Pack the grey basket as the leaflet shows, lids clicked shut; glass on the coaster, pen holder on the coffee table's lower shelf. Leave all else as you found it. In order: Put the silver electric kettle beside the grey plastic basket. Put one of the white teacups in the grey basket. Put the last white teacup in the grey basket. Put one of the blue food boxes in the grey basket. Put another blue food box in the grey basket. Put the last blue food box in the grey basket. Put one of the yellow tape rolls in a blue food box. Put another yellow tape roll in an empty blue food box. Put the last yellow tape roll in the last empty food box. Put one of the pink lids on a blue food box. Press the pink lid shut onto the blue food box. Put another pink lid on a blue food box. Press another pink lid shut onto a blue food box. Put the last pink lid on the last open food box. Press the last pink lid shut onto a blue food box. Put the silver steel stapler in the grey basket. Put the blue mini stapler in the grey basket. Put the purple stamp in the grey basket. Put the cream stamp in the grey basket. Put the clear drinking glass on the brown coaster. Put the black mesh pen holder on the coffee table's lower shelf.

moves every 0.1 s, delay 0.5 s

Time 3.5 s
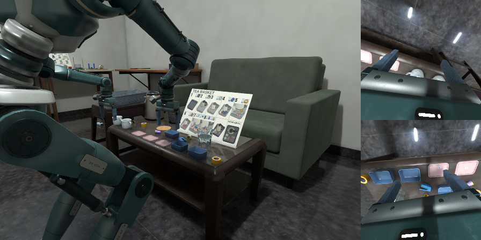C516 R484579490500600500420500559110e503496424 L390583545500600500419500559110e338505496

hold
R500493500 L500493500
R500482500 L500482500
R502469499 L501469500
R503457496 L502456498
R506448494502499499500 L505447498501501499500
R509445491505497497500 L508443497502503498500
R513444488507496496500 L510442496502504498500
R515444486507495496500 L511443495502505498500
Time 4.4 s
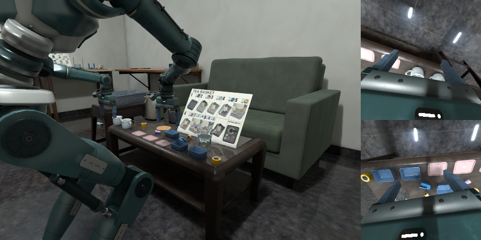C516 R484574490500600500419500559110e505495423 L390578545500600500419500559110e336504497

R516445485507495496500 L513443495502505498500
R516446485507496496500 L514443495502504498500
R516446485507496496500 L513442495502504498500
R515445485507496495500 L513443495502504498500e504476516
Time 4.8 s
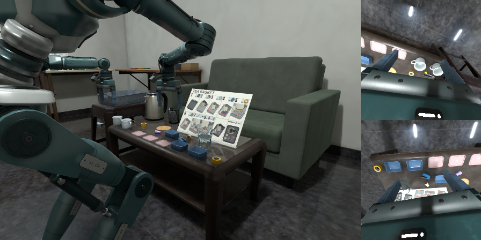C516 R487551487503600506418500557110e515485418 L393554544502600502421500561110e331497499

R515445485507496495500 L513443495503505497500e502463519
R516445485507495496500 L513443495503505497500e502459518
R515448486507495496500 L513446495502504498500e506462516
R514452487506496496500 L512450496502503498500e507465513
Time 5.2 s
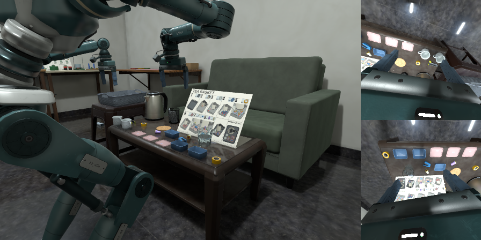C516 R494526480509598518414499551110e526473407 L399528542506600506425500566110e330491504

R511462490505497497500 L509460497501503498500e505470509
R507473493504498498500 L506472498501502498500e503480505
R504485496 L504484499501501499500e503488503
R502495498 L502494500
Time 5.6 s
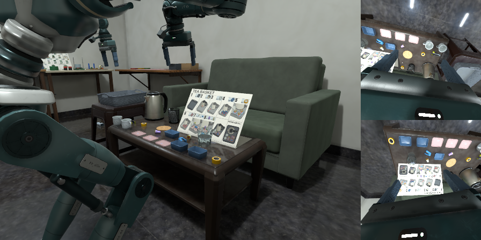C516 R501501474514594530411499545110e532462396 L405503540510599510430500572110e332477511

L501499500
R500500501
L500500500
B501501501
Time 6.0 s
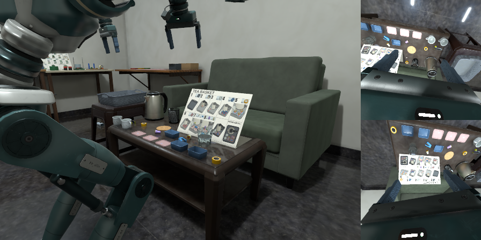C516 R505486470517591537409500541110e534455388 L408487539513598512433500574110e334464516

B502504504
B505508507
B507513510
B510517514
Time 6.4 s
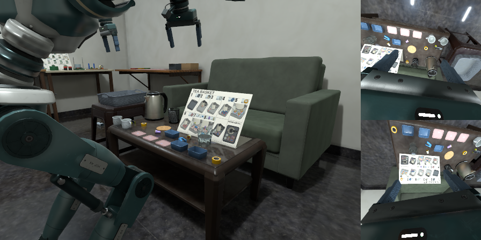C516 R506486469517591537409500541110e534455387 L408486538513598512433500574110e335463516

B512520518
B513524520
B515527522
B517530525
